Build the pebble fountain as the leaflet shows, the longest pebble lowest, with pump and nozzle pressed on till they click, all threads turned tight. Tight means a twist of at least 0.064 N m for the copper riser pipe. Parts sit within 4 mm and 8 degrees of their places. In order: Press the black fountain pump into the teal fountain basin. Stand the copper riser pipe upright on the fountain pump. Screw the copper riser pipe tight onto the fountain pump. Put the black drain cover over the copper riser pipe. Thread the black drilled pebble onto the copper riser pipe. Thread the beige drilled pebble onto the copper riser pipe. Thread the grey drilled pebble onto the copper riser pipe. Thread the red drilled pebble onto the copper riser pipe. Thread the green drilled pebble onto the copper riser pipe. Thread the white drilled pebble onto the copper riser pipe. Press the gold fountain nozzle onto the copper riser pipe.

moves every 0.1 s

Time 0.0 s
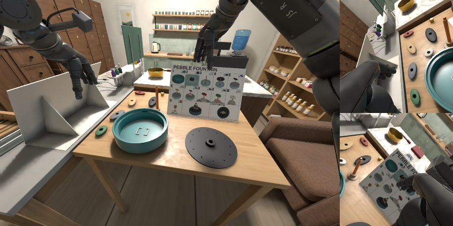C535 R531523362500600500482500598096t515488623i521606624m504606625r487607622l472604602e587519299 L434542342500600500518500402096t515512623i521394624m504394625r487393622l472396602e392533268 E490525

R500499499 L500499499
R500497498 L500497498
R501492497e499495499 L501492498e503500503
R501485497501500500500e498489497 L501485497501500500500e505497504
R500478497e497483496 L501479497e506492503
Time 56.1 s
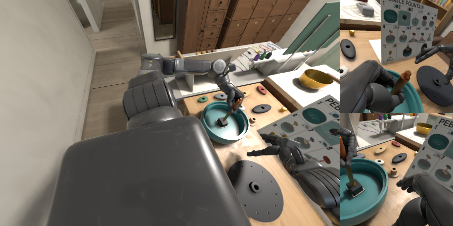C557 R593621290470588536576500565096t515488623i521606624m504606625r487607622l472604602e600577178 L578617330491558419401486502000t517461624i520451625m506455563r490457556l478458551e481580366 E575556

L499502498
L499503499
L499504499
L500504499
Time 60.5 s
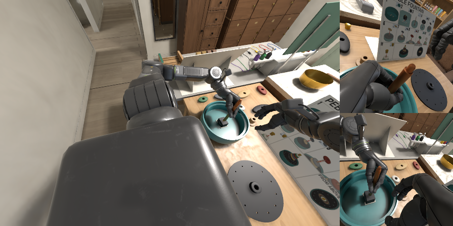C557 R585596306480597512544498590039t515520625i524573626m506574625r490540566l479539559e602554198 L578621327493545411401486501000t513460625i518451625m506455563r490457556l478458551e481587363 E575556

R489472522496488493500t500499500m500499500 L500502498493499500500
R490477523497489494500t500507499i500495499m500495499r500500499l500500499 L500501498493499500500
R491485524498492496500t500502500i500500499m500499500r500500499l500500501e489483529 L499501499493499500500t503488496e501505498
R492491523499495497500i500501500r500501500e488484527 L499500499494499500500
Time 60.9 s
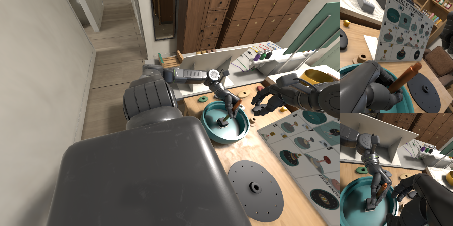C557 R581588315486599505531500595033t515523624i524571625m506571625r490540566l478539559e598546210 L578621326494536407401486501000t513460625i518450625m506455563r490457556l478458551e481590361 E575556

R494497521499497498500r500500501l500500501e488489525 L500501499495500500500t503487496i501512495
R495501520m500501500e489498523 L500501498496500500500t503486495i502513494
R496503519e490503520 L500500498497500500500t503484495i502515494
R497504517e490502520 L500500498498499501500t503486495i501512495
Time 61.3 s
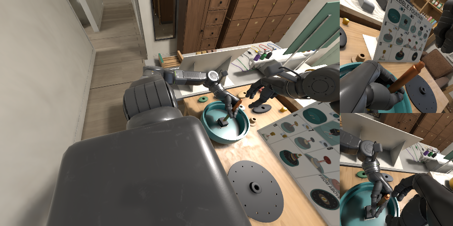C557 R580588324487599504529500596036t515522625i524572625m506572625r490540567l478539560e594544219 L578621326494532405401486502000t514458625i523452625m506455562r490457556l478458551e482591360 E575556

R497504516e490503519 Lt502491497i496508496
R496503516 L499499499500500500500t502490497i497510496
R496503515 Lt505488496i502511496
R497503513
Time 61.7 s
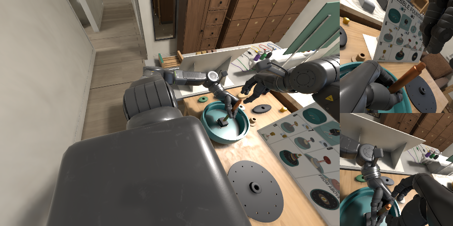C557 R579590331487599504529500596036t515522625i524572625m506572625r490540567l478539560e590545226 L578622326494531405401486502000t513460625i517451625m506455562r490457556l478458551e482592360 E575556

R498501507 Lt505488496
hold
Li501510496
R500499498
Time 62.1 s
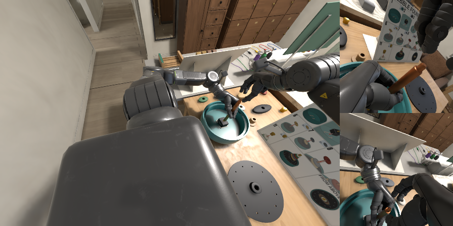C557 R578591332487599504529500596036t515522625i524572625m506572625r490540567l478539560e589546228 L578622326494531405401486502000t513460625i518451625m506455562r490457556l478458551e482592360 E575556

hold
R499503499 Lt505486495i501510496
R500509499 Lt505485495
R500514499
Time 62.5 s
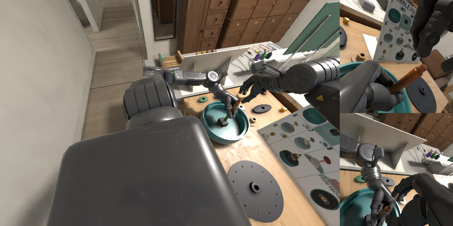C557 R578593332487599504529500596036t515522625i524572625m506572625r490540567l478539560e589547228 L578622326494531405401486502000t513461625i517452625m506455562r490457556l478458551e482592360 E575556

R500514499 Li502510496
R500513499 Lt506484495
R499512498
R499511498
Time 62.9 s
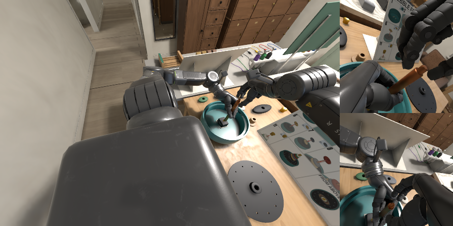C557 R578599332487599504529500596036t515522625i524572625m506572625r490540567l478539560e589550228 L578622326494531405401486502000t513461625i518452625m506455563r490457556l478458551e482592360 E575556

R499509498 Lt505483495i501511496
R500507499 Lt506483494
Lt506482494
hold
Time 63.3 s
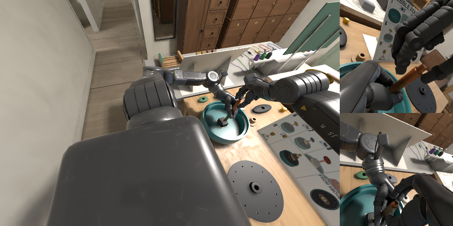C557 R579602332487599504529500596036t515522625i524572625m506572625r490540567l478539560e589552228 L578622326494531405401486502000t513460625i517451625m506454563r490457556l478458551e482592360 E575556

Lt506485495i502510496
Lt506487496i502509497
R499499498t500503500i500497500m500497500
R498501498t500506500i500495500m500495500 Li501510496
R497502498i500495500m500495500
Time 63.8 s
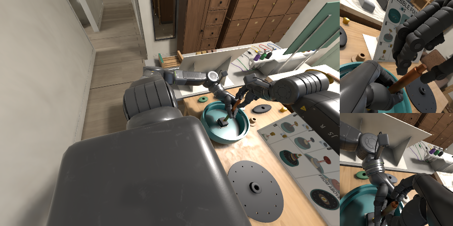C557 R579602332487599504529500596033t515523625i524571625m506571625r490540567l478539560e589552228 L578622326494531405401486502000t513460625i518451625m506455563r490457556l478458551e482592360 E575556

R497502499t500505500i500495500m500495500
Rt500505500i500495500m500495500 Li501509497
Ri500495500m500495500 Lt506486495
Rt500504500i500495500m500495500
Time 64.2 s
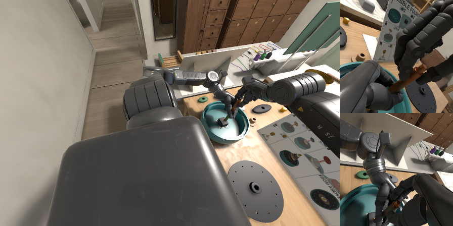C557 R578603332487599504529500596018t515530625i524564625m506563625r490540567l478539560e589552228 L578622326494531405401486502000t513460625i517451625m506455563r490457556l478458551e482592360 E575556

Rt500505500i500495500m500495500
Rt500505500i500495500m500495500
Rt500503500i500494500m500495500 Lt505487496
Rt500499500i500494500m500499500
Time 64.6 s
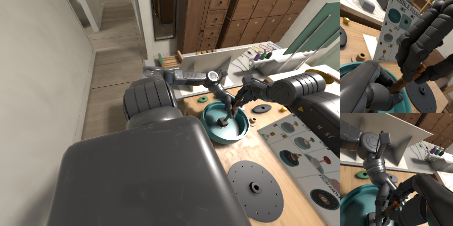C557 R578603332487599504529500596010t515534625i524558626m507558626r490540567l478539560e589552228 L578622326494531405401486502000t513460625i517451625m506454563r490457556l478458551e482592360 E575556

Rt500502499i500497499m500499499
R499499498t500508498i499498499m500497499r500500499l501500499
Rt501514496i499498498m499495498r500500497l501500497
Rt501512497i499497499
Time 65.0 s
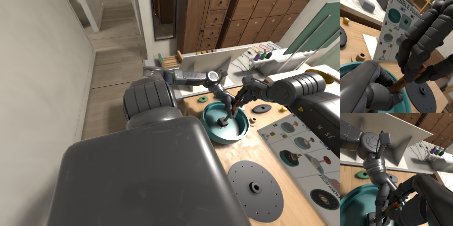C557 R578603332487599504529500596008t515535625i524557626m506558626r490540565l479539559e589552228 L578622326494531405401486502000t513460625i517451625m506454563r490457556l478458551e482592360 E575556

Rr500500497l501500497
Ri499495498m500494497r500500497l501500497
Rr500500497
Rr500500497l500500498
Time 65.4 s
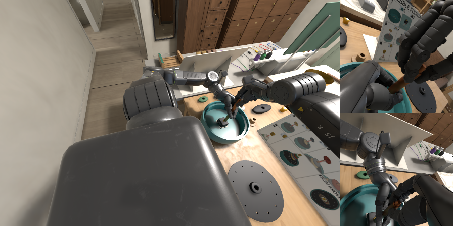C557 R578603332487599504529500596007t515535625i524556625m506558625r491540561l479539555e589552228 L578622326494531405401486502000t513460625i517451625m506454563r490457556l478458551e482592360 E575556

Ri499496499m500495498r500500497l500500498 Lt505486496
Lt503493498i501505498
R499497498501500500500r500501498l500501498 L500498500t500500499i500499500
L500498501t500501500
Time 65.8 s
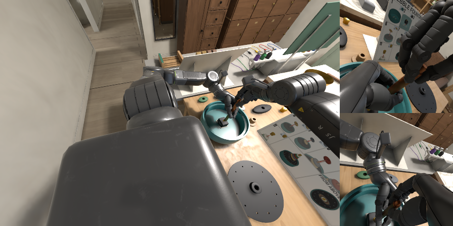C557 R578603332487599504529500596007t515535625i524557626m506558625r491540558l479540553e589552228 L578621326494531405401486502000t512461625i517450625m506455563r490457556l478458551e482592360 E575556

R500496498502500500500 L500498501t501502500i500499501
R500497498502500501500i499495498m500494498r499501499l500501499 L499498500t501502500i500498500
R500497498502500501500 L499498500t501503500i500498500
Rr499501499l500501499 L499498500t501507500i498488501m500501504r500501504l501502502
